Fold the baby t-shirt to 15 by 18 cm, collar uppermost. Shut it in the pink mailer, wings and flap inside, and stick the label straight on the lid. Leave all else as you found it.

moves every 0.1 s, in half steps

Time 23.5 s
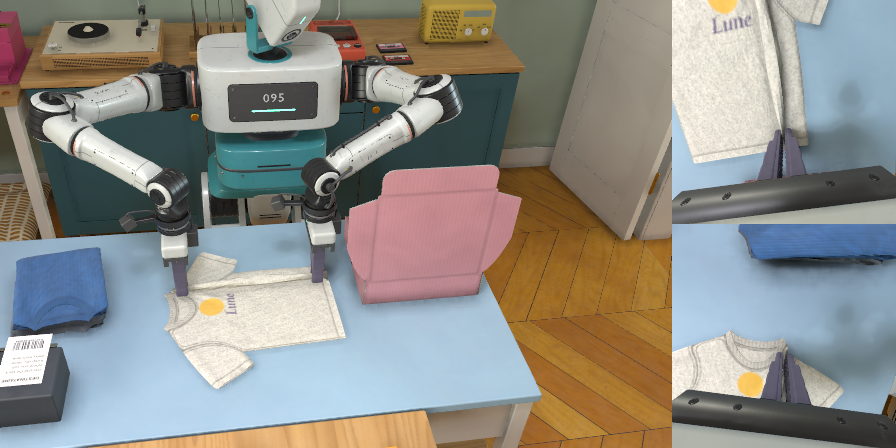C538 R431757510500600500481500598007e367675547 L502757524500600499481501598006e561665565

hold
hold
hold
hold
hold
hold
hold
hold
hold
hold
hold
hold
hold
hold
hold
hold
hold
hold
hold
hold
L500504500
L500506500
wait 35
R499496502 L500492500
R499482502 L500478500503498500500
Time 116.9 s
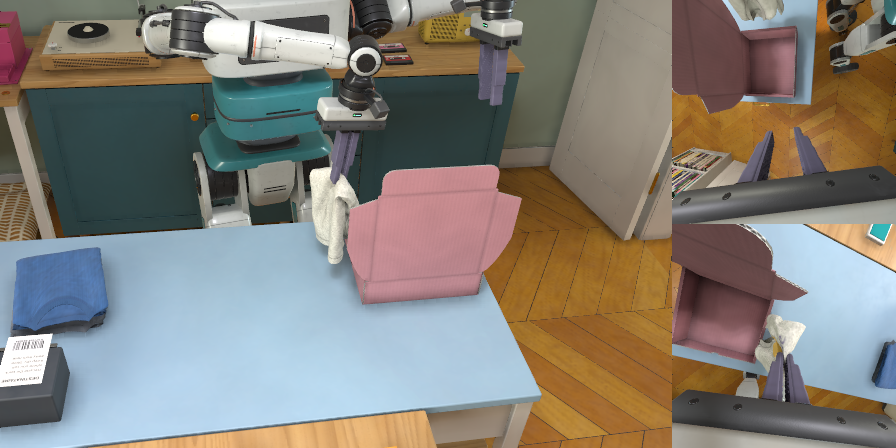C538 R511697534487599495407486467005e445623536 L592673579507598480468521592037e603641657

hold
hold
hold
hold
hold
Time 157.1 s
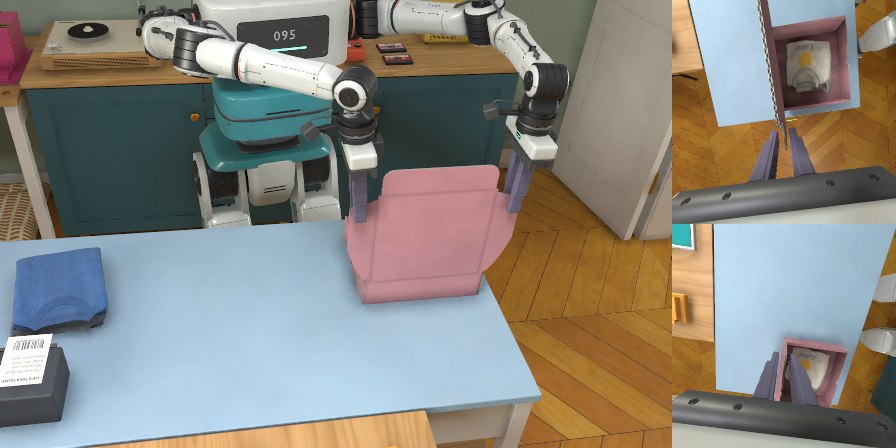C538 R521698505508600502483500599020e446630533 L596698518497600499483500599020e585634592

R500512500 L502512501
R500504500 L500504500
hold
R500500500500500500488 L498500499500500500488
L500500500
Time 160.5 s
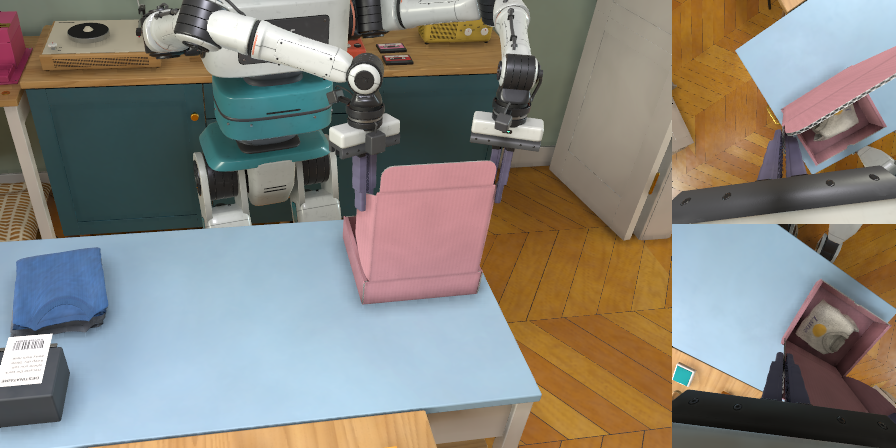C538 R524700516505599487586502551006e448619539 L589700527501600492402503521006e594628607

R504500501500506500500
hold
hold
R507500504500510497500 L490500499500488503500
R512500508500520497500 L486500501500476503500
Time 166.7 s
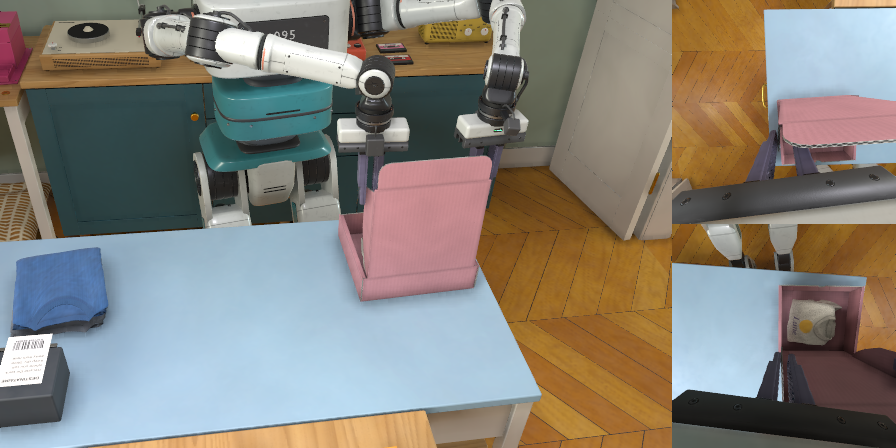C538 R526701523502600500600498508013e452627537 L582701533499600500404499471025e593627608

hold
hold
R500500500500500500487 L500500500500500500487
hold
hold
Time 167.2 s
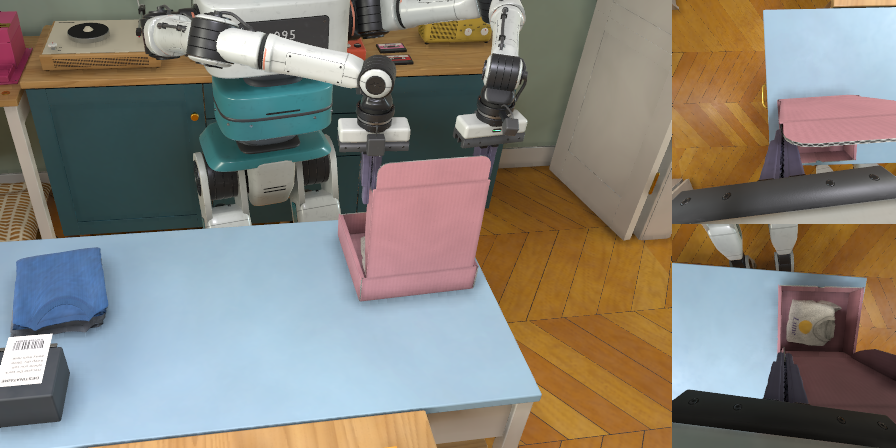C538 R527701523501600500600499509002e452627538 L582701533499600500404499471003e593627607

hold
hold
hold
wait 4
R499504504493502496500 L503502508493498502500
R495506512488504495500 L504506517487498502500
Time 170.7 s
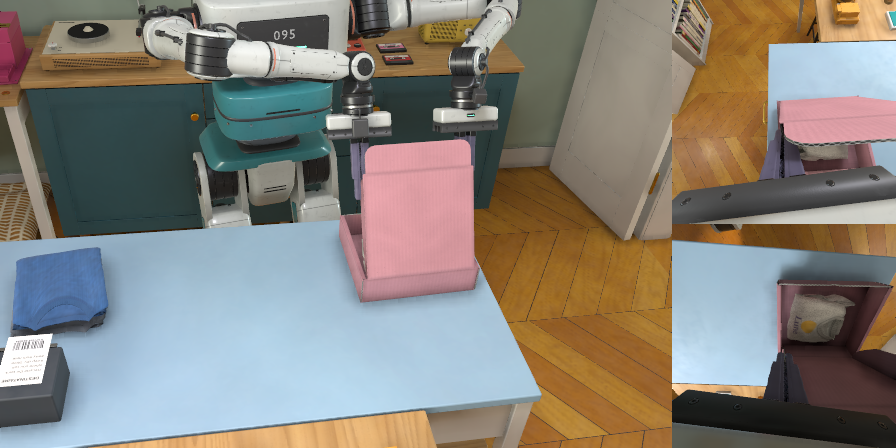C538 R524711538510591460599494510003e451632535 L579710548507591459404495472003e605641644

Re493584478
Re493582483
R497506497498502499500e495564490 L503508503500498503500
R497512500494500498500e500534497 L502514504495498503500
R499516502490500496500e504518501 L500518506490500502500
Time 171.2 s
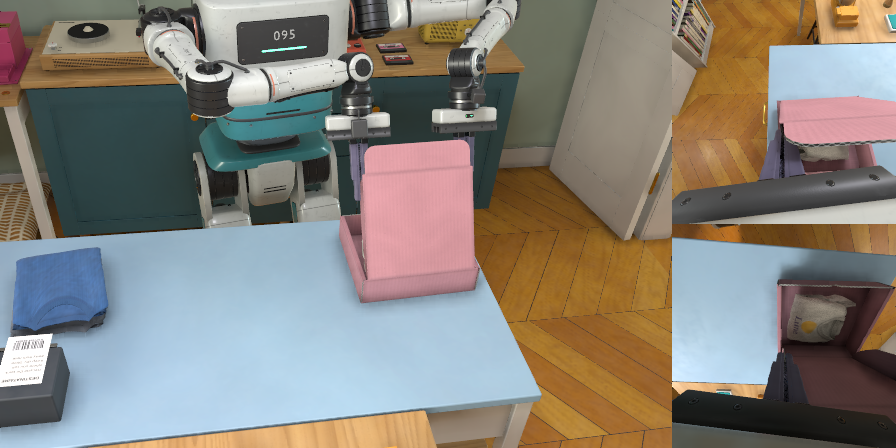C538 R524712538510590457599494510003e450649532 L579711549507589456404494472003e605642646

R497516503490502496500e506512502 L499518507489500501500
R497516503490502496500e507506504 L500518506489500501500
R497516503490502496500 L499518504490500502500
R499516502490502496500 L499518504490500502500
R497518500489500498500 L499518504489500501500
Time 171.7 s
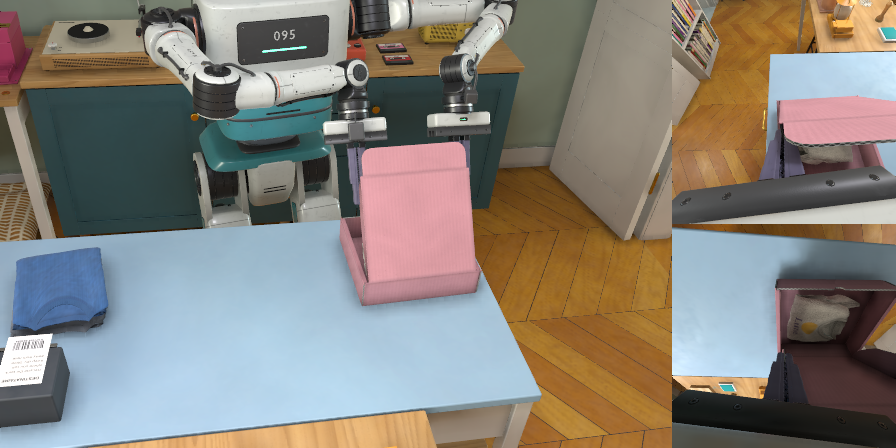C538 R524716539513584447599492511003e453650533 L579715550510584446404493473003e605647653

R496518502489500498500 L500518503489500501500
R499516502489502498500 L500518503489500501500
R499516502489502498500 L500518503489500501500
R499516502490502496500 L499518504490500502500
R497516500490500496500 L499518502492500501500
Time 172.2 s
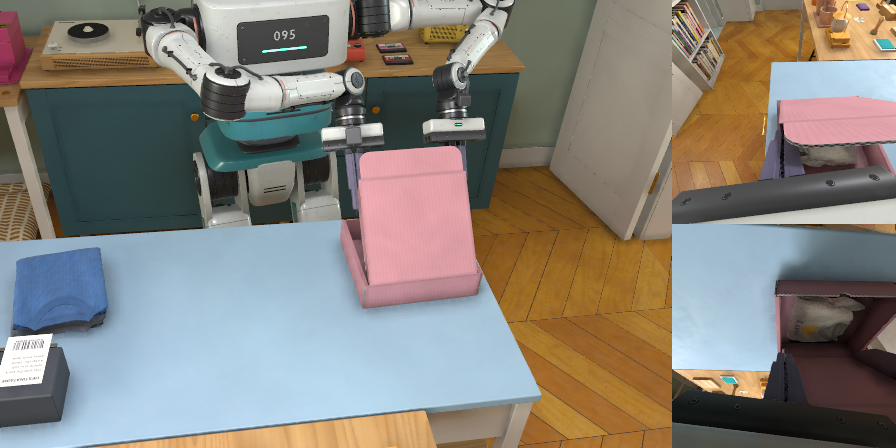C538 R524720540514577438599491512003e456652535 L579719551512577437404493473003e604651658

R497518500487500497500 L499520502490500499500
R497518500487502497500 L500520503489500501500
R498518499489502498500 L499518502489500501500
R498518499489502498500 L499518502490502499500
R498518499489502498500 L499518502490502499500
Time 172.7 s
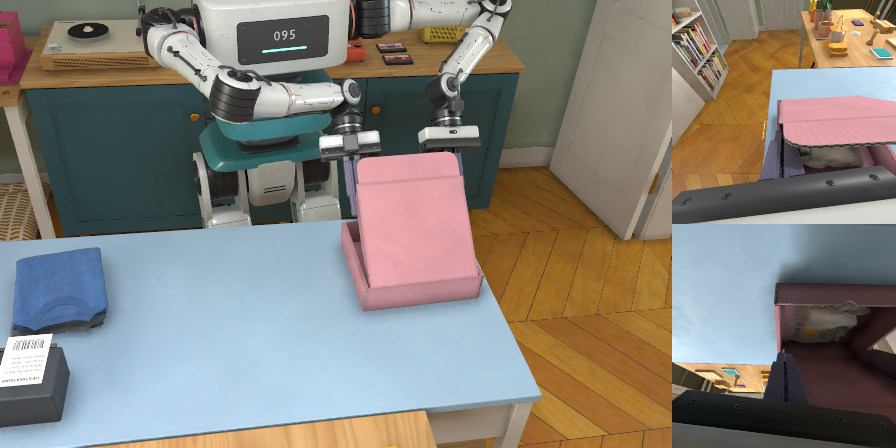C538 R523724540516569430599490513003e460655538 L578724551514569429404492474003e603654662

R498518499489502498500 L499518502489500501500
R498518496490500496500 L500518500490500502500
R498518496490500496500 L498518499490502499500
R498518496487502497500 L498518499490502499500
R500514497491502498500 L497516500493502502500
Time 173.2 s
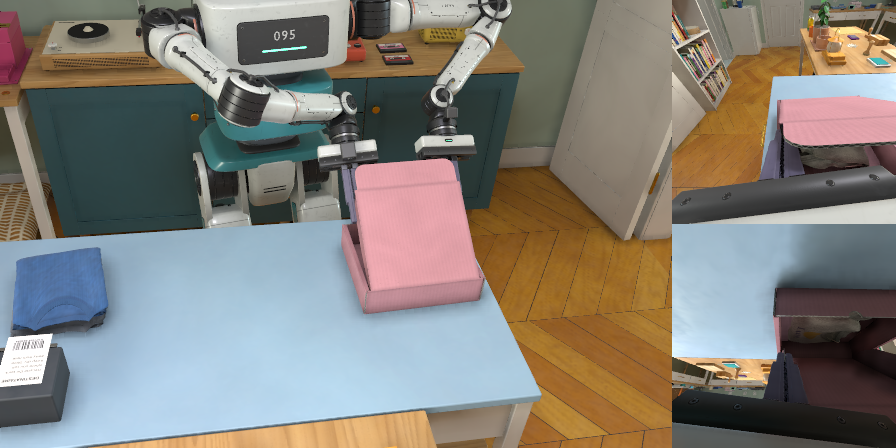C538 R523729540518561423598489514003e464658541 L578728551516560422404492474003e603655662

R498508499496502499500
L497504500500502503500
hold
L499502502
Re495506496
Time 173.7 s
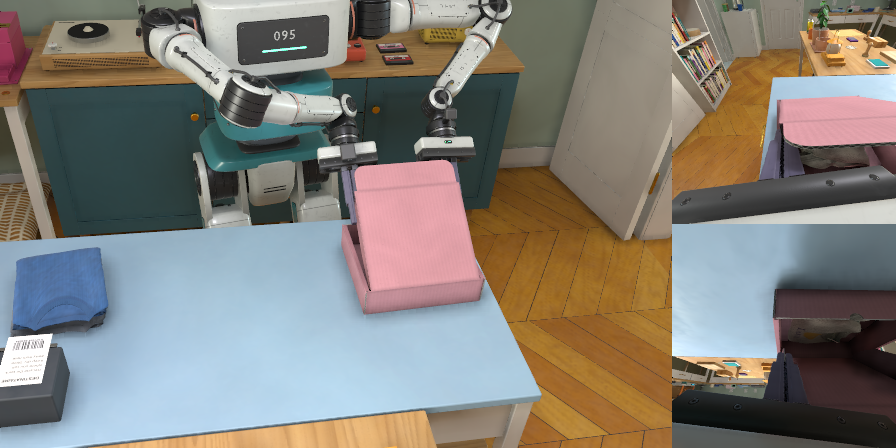C538 R523729540518560422598489514003e465659542 L578728551515560421404491475003e603655661

Re490522494
Re484538494
Re486534495 L500502500500500503500
R498506499497500497500 L499506502499500502500
R500508500494500498500 L500510503494500500500
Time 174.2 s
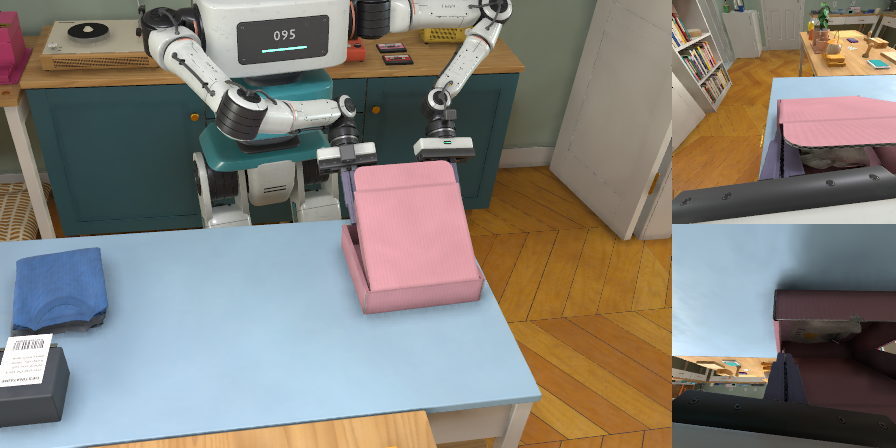C538 R523730540518558421598489514003e463665541 L578729551516558420404491474003e603655661

R500510500494502498500 L500510503494502500500
R499510502494502498500 L500510503494502500500
R499510502494500498500 L499510504494502500500
R500508500496500499500 L500508503
R498504499 L499504502
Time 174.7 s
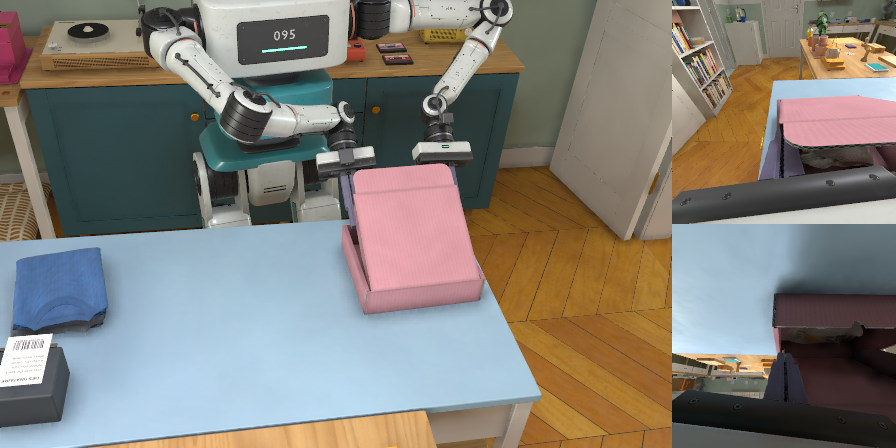C538 R523732541519554418598488515003e465668543 L578731552516554418404491475003e604655660

L499502502500502503500
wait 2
R498500499500502500510
R497502497500502500515
R494502498
hold
L500502500
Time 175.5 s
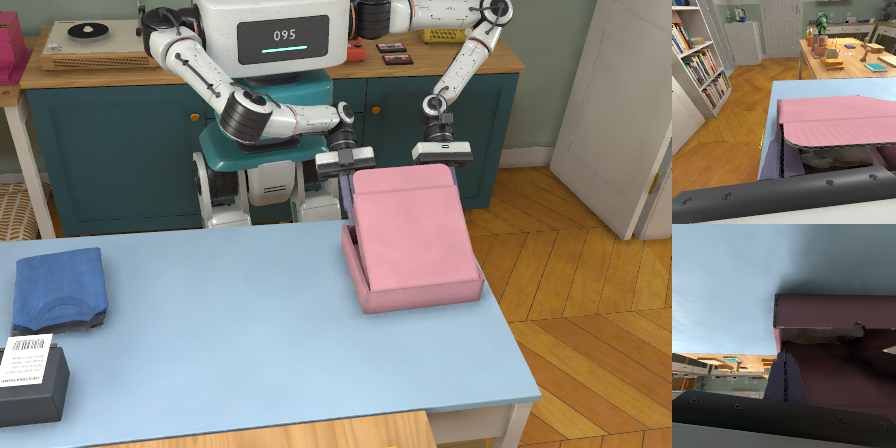C538 R523732541519554418598489515003e465668543 L578731552516554417404491475003e604655660

L500502500500500503500
R497500497
hold
hold
hold
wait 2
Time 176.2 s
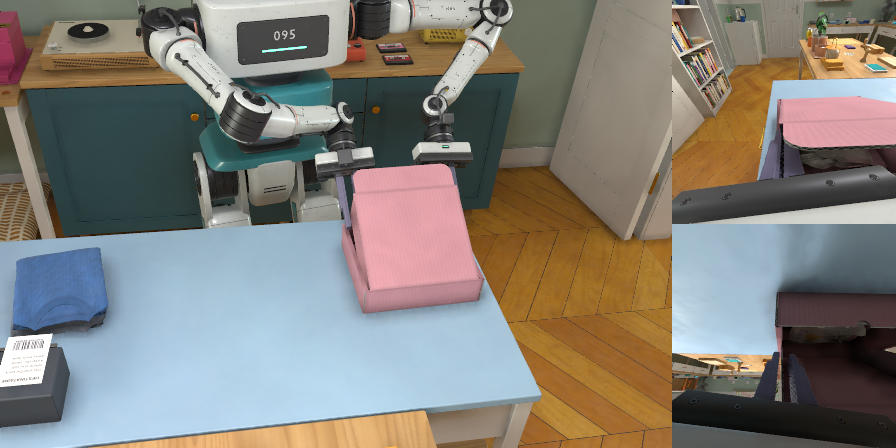C538 R522732540518554418598489514018e464668543 L578731552516554417404490475003e603655660

R498510509e497520503
R495518517e493542508
R496520520e492546509
R493520517e492540509
R479512506e490514496
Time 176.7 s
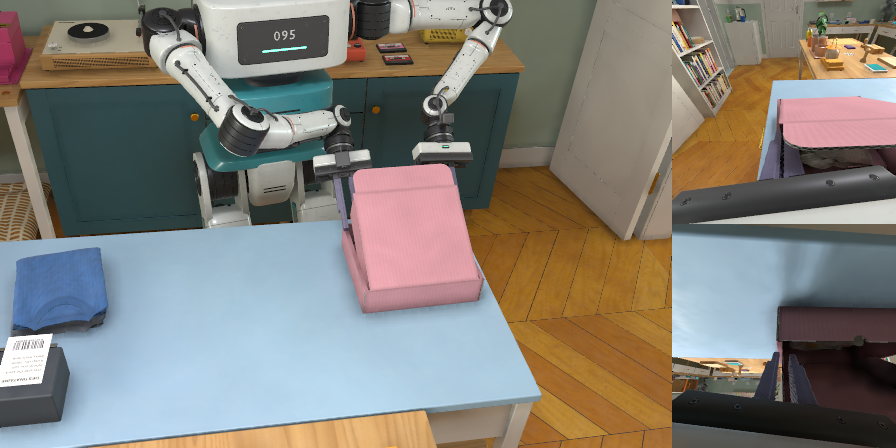C538 R520737545518554418598489514018e463677545 L578731552516554417404490475003e603656660

R464504492e486484482
R457502486e487470478
R457502486503500500504e486466477
R472500489514502493500e473472471
R488496492525504487508e461472466
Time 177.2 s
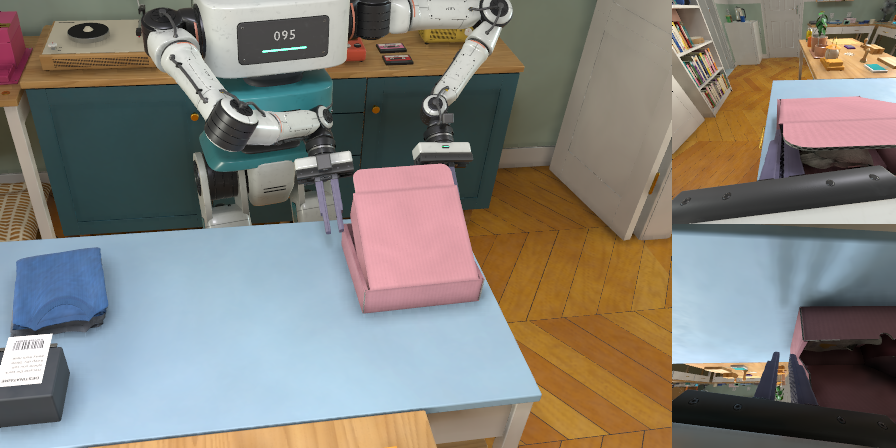C538 R511737541520559422598484513019e458670539 L578731552516554417404490475003e603656660

R494494495530504487500e452474463
R495494493532504485503e445480465
R497494495532504485500e435488464
R497494495532504485503
R495494496532504485500
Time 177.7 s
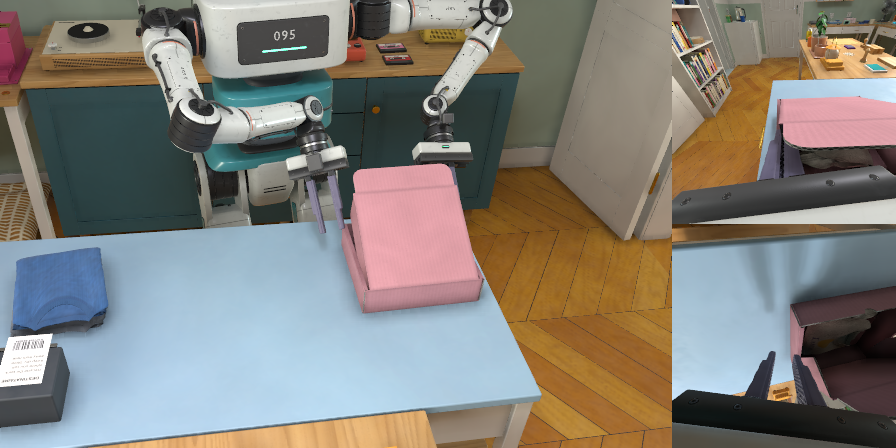C538 R510735540527576441595468502032e442666529 L578731552516554417404490475003e603656660

R497492495530504484504
R495492496530504484500
R495492496532504485503
R498492496532504485500
R498492496530504484504
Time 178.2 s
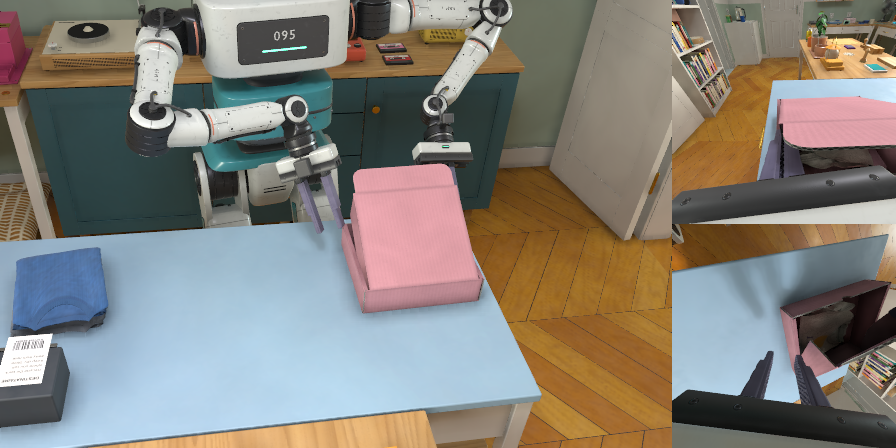C538 R509733539537586464589456486043e422666525 L578731552516554417404490475003e603656660

R497490497530504484500
R495490496530504484503e438498501
R497490495532504485500
R498488496532504485504
R497488497530504484500
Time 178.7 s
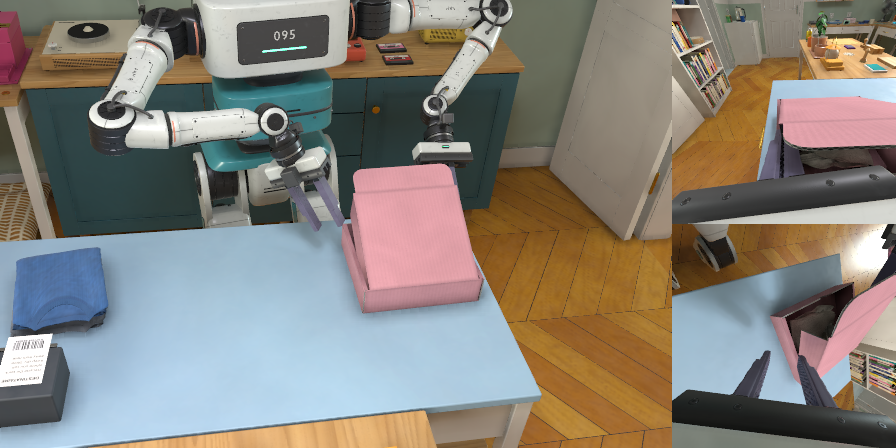C538 R508730538549586487581450469050e405666525 L578731552516554417404490475003e603655660

R497488495530504484503
R497488495532504485500
R498486496532504485504
R498484496530504484500
R498486496529502483503
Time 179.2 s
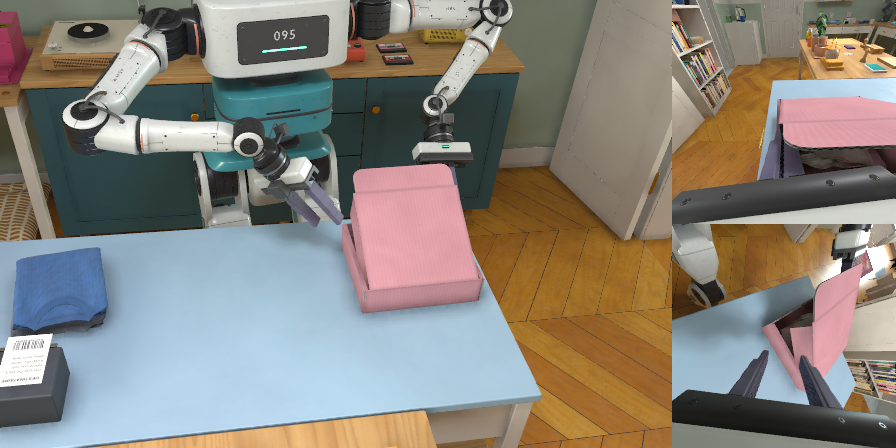C538 R507726537561579510572450451060e392669528 L578731552516554417404490475003e603655660

R505494497518500476500
R513500501505498470503
R516504503498496466500
R517502502498496463503e468532525
R516502500499498465500
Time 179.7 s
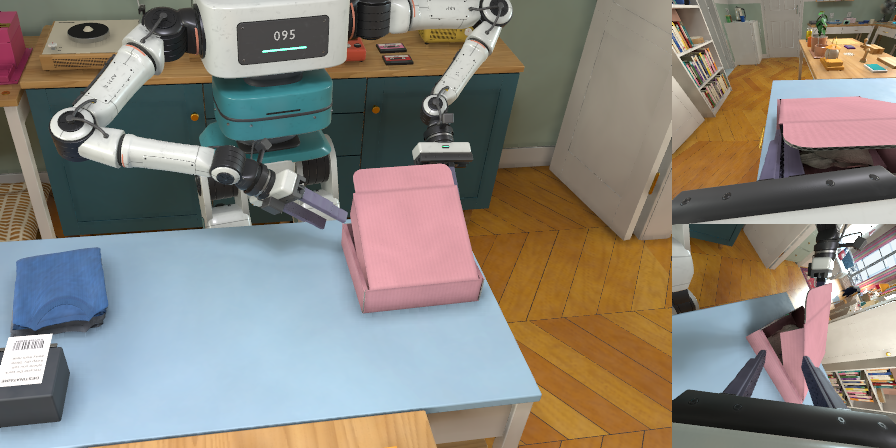C538 R511726537581557515556433451066e383677534 L578731552516554417404490475003e603655660

R514502502499498465500
R514502502499496465500
R514502499498496466506
R514500502498496466500
R513500503499496465500
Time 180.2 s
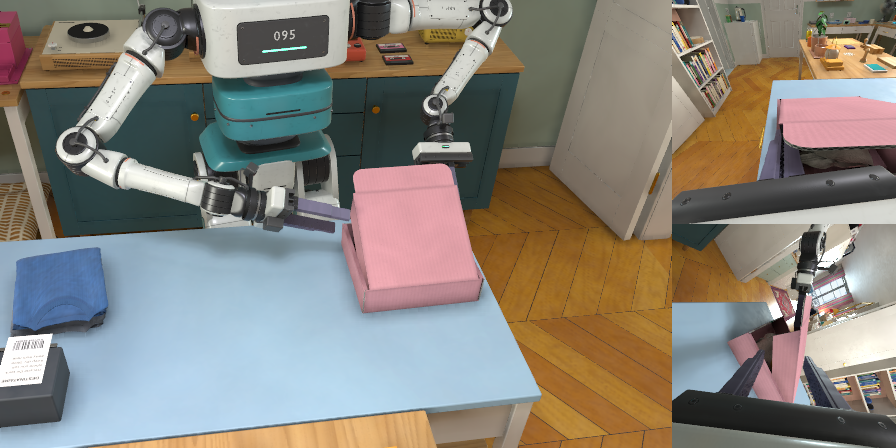C538 R515726537594528517533418453072e380693545 L578731552516554417404490475003e603656661

R513500501498496463500
R510500501498498466500
R504500501497500479500
R502500501498500493503
hold
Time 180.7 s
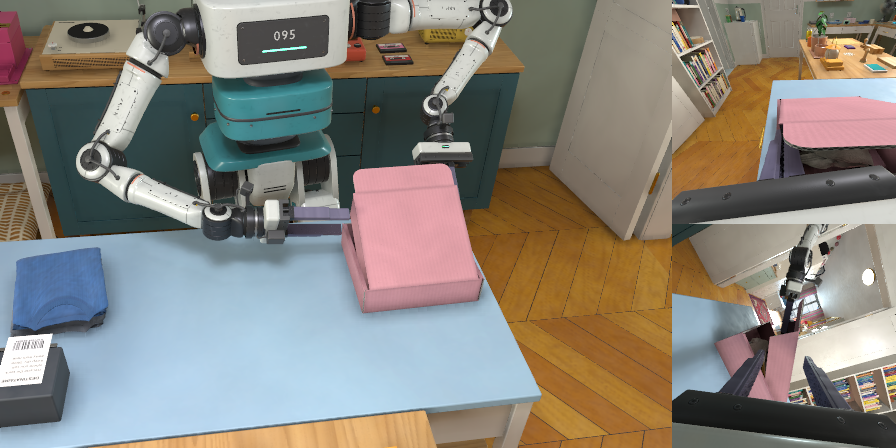C538 R516726537598509518517413454072e383709558 L578731552516554417404490475003e603655660

hold
hold
hold
hold
hold
R514502502500500497500
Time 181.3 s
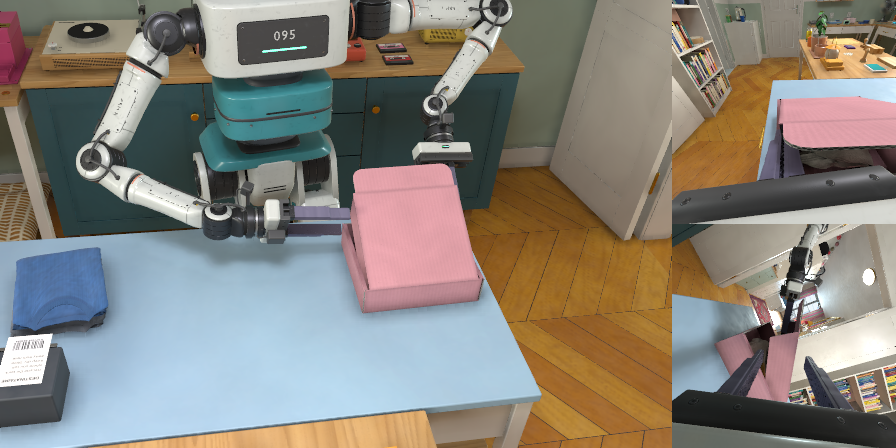C538 R517726537598509518517413454075e383709557 L578731552516554417404490475003e603656660

R529502504501502496497
R534502506501502496500
R533504508501502496500
R533504505501502496500
R530504505501500496500
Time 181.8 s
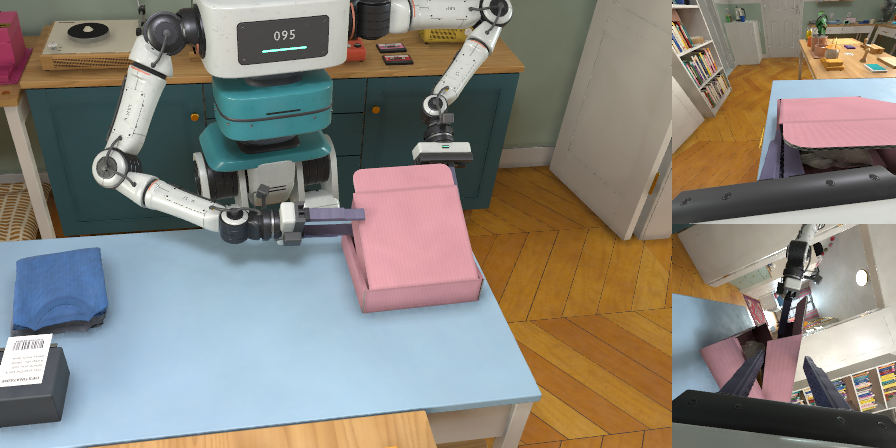C538 R526727539598505517512413453072e391713559 L578731552516554417404490475003e603656660

R519502503500500497500
hold
hold
R500500500500500500497
hold
hold
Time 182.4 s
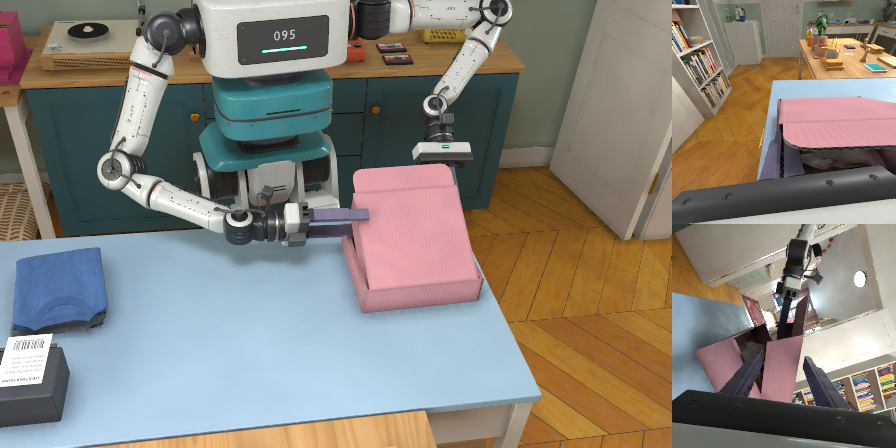C538 R527727539598504517511412453069e393714559 L578731552516554417404490475003e603656660

R500500500500500500497
hold
R500500500500500500497
hold
R500500500500500500497
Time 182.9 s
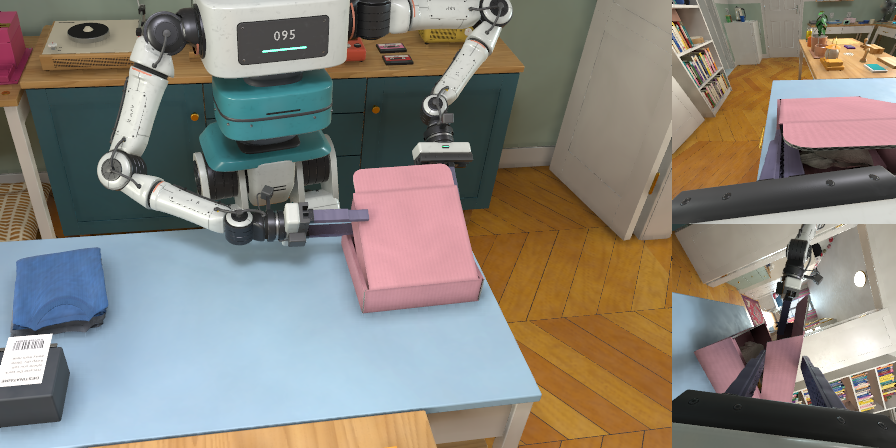C538 R527727539598504517511412453063e393714559 L578731552516554417404490475003e603656660

hold
R500500500500500500497
hold
R500500500500500500497
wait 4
R500500500500500500497 L500500500500500500510
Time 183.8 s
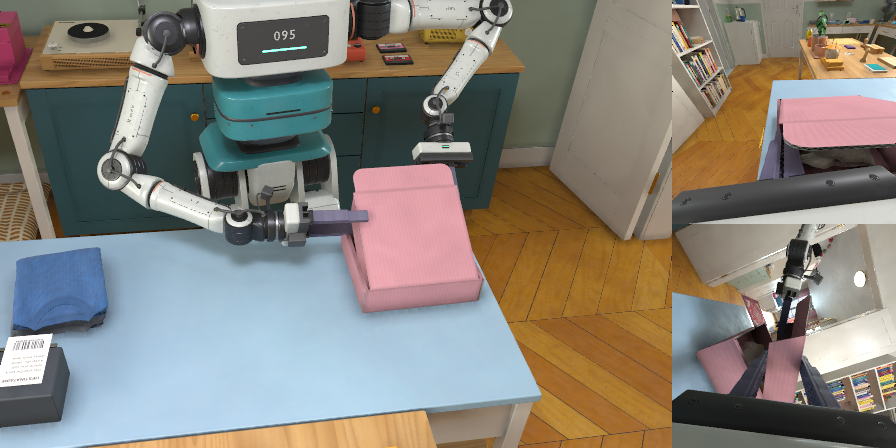C538 R527727539598504517511412453055e393714559 L578731552516554417404490475003e603655660

L503500500500500500515
L504500501
L506500500
hold
hold
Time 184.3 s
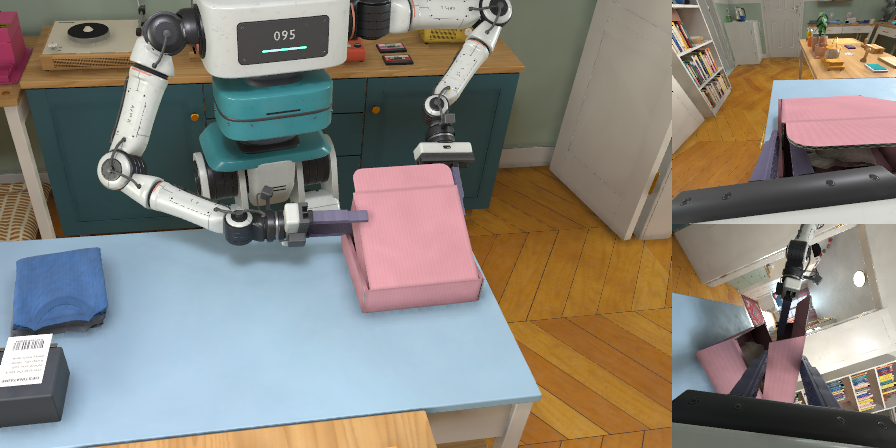C538 R527727539598503517511412453055e393714559 L579732552516554417404490475018e603656661

L502500501
hold
hold
hold
L497506516
L493512532
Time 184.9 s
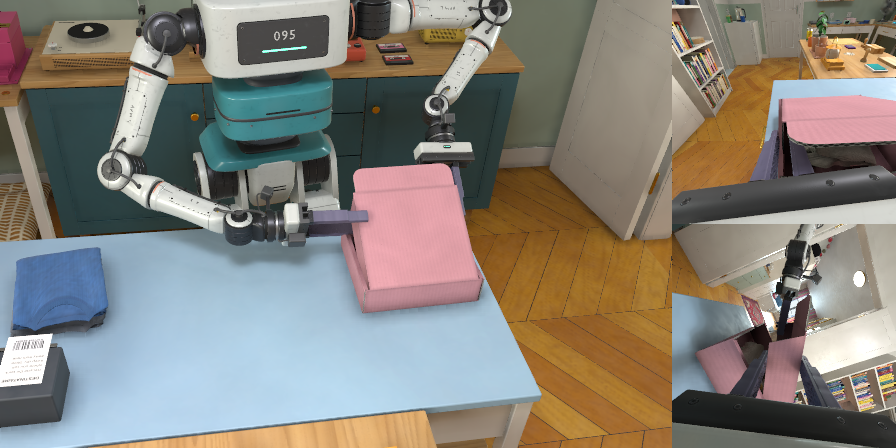C538 R527727539598503517511412453055e393714559 L579732553516554417404490475018e603656662

L491514537
L495512533
L516508525e489496533
Re500498500 L534502516e487488536
L543498511e488488535
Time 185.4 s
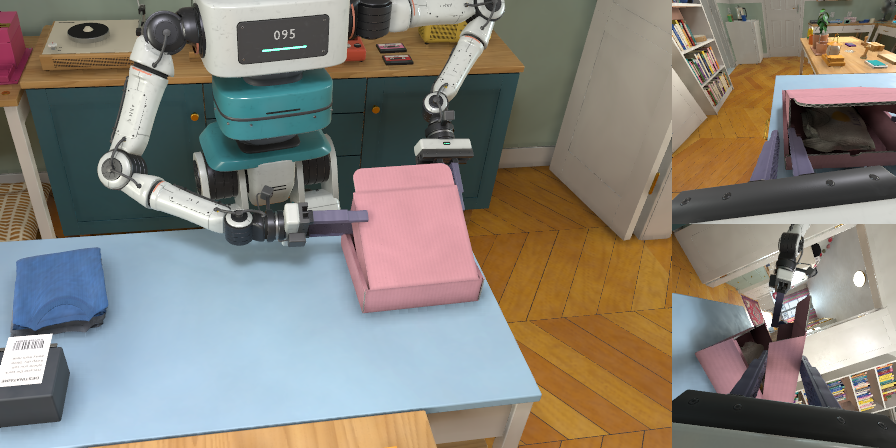C538 R527727539598503517511412453055e393714560 L581734561516554417404490475018e600655671

L543496509502502501497e489486530
Re500498500 L530478500507506504500e486480528
Re500502500 L511462494512508508500e490470520
L501454490512510508500e492464509
L501456490510510506500e497458497
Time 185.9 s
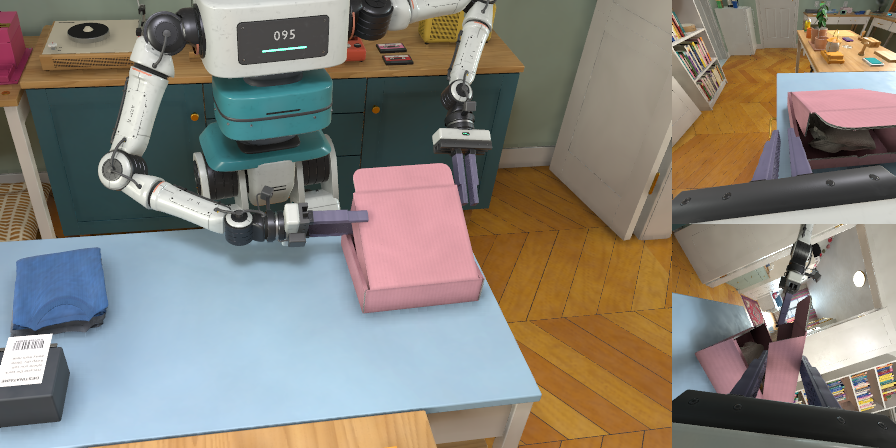C538 R527727539598503517511413453055e393715560 L587728561509561421403487480015e597649677

L502454489510510506497e500454494
L504458490512510508500
L504458490509510508500
L502458491509510508497e496448483
L501456490510508506500
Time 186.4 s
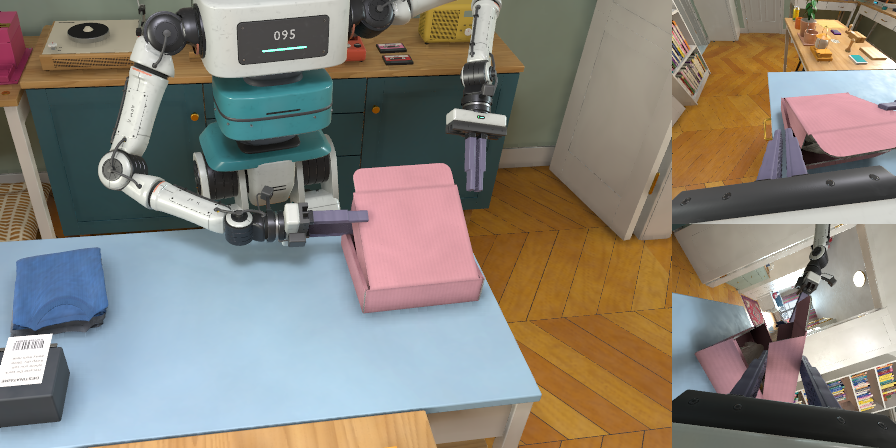C538 R527727539598503517511413453055e393715560 L588716559497569427402482487007e597636674

L496456489512510508500
L478460494513512509500
L456466499515514510497
L443470501515514510500
L443470501515514510500
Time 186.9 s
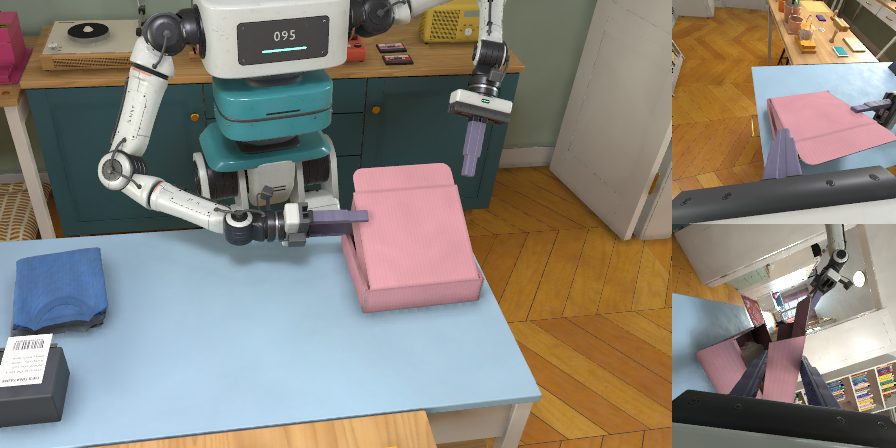C538 R527727539598503517511413453055e393715560 L581706558484577438403476495000e598635672

L432480499515512510500
L419490495511510509500
L415496494509510508500
L415496494510508506500
L415496494510508506500
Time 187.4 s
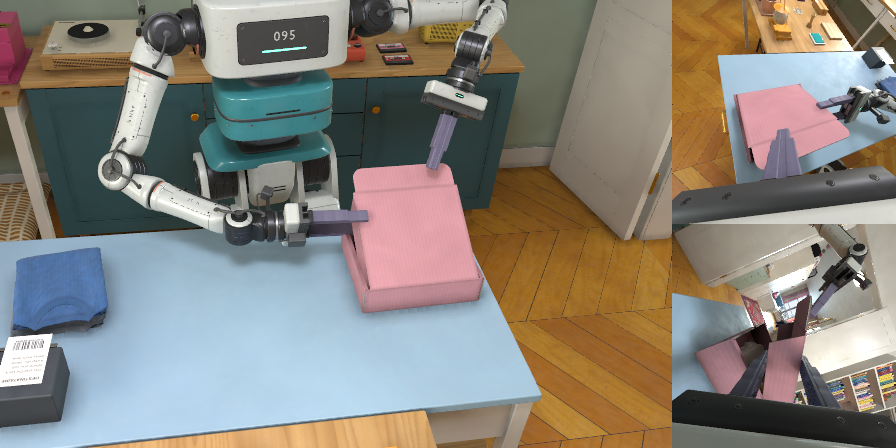C538 R527727539598503517511413453055e393715560 L559703557472582449405469501000e603655661

L416494493510508506500e506602417
L415496494510508506500
L415498494509508505500
L429504496505506504500
L443510498
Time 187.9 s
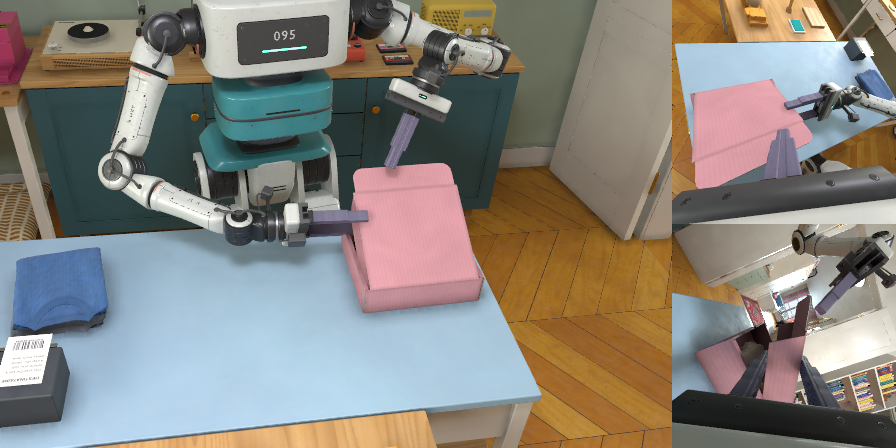C538 R527727539598503517511413453055e393715560 L537702555465584458407464505000e602676639

L448514499
L452514497
L469508499
L489502501
hold
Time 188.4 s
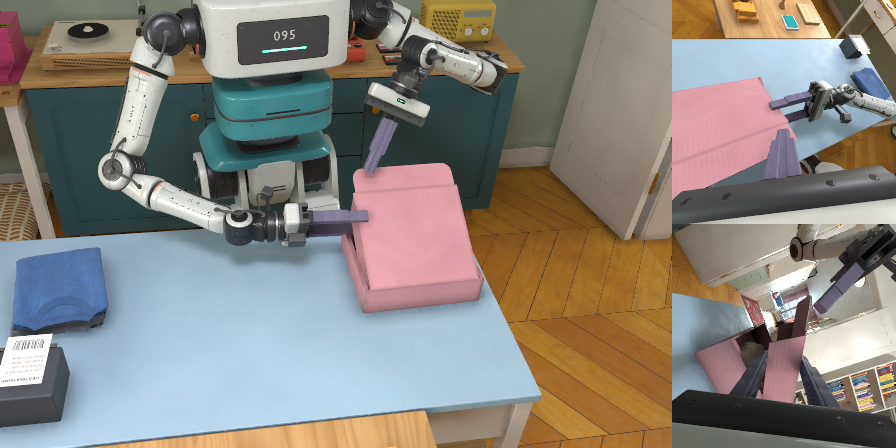C538 R527727539598503517511413453055e393715560 L528705555465584458407464505000e600681631

hold
L500508503502500501500
L499518507
L498520509
L496518510
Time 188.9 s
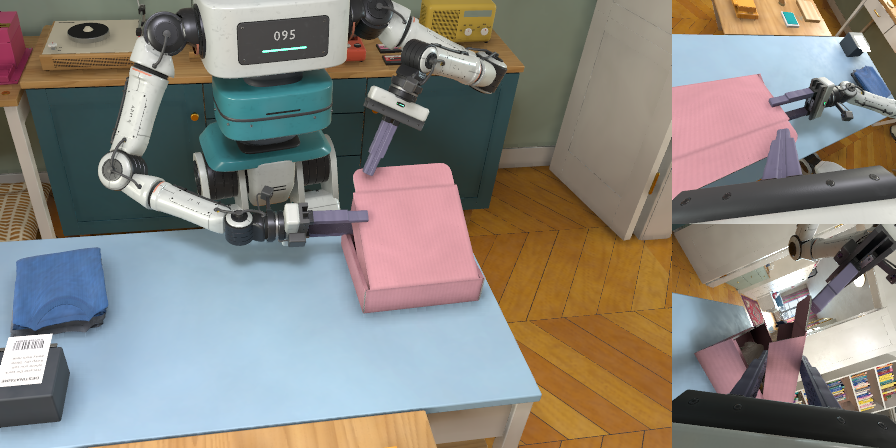C538 R527727539598503517511412453055e393715560 L527708556464584458407463505000e600681633

L496518510501500498500
L495522512
L495526512
L495528512
L496530510
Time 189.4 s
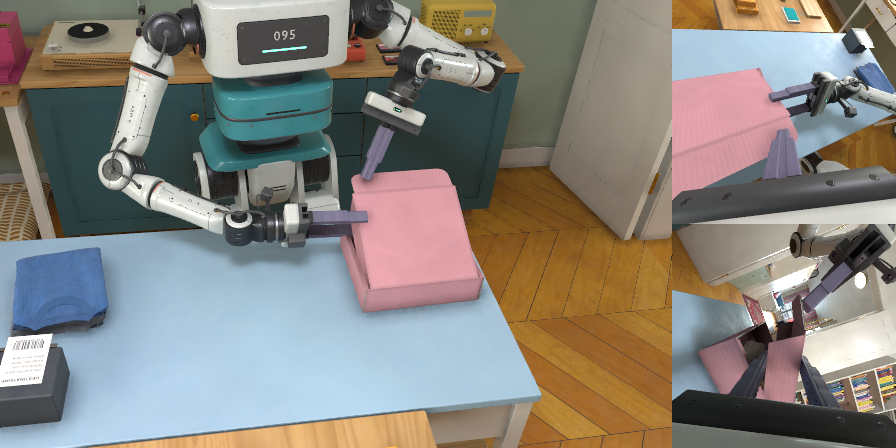C538 R527728539598504517511412455056e393715560 L526712558465584458407464505000e600682637

L498532509
L498534509
L498532509
R503494497504502501507 L499530507
L498526506
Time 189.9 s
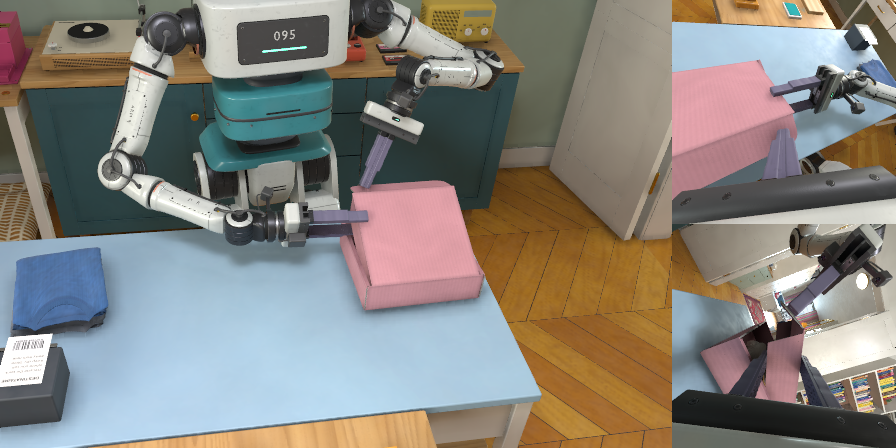C538 R527728540598505517512411456056e393714559 L526718559465583457407464505000e599683640

L499520504
hold
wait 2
L499514507
hold
hold
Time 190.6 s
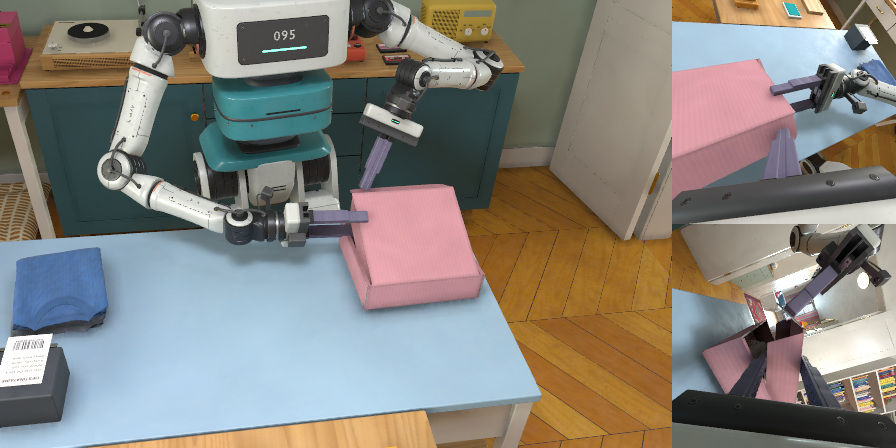C538 R527728540598505517512411456057e393714559 L526719559465583457407464506000e599683641

L496510510509504502500
L492508512510506504500
R503492497507500498507 L491506513512506505500
L490504515510506506500
R501492496506502500500 L489504512510506506500
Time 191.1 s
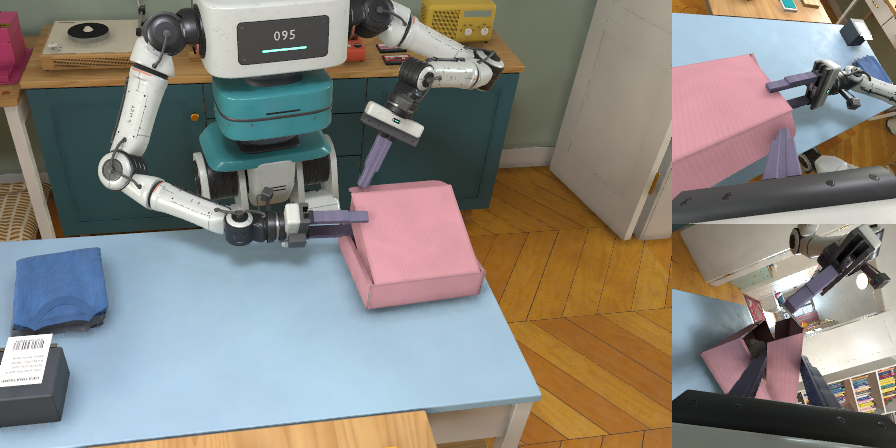C538 R527728539598504518512411455057e394715559 L525718561461584462409460507000e600683640

L489502512512506505500
L489502512512506505500
R501496498 L489502512509506505500
hold
L496502505
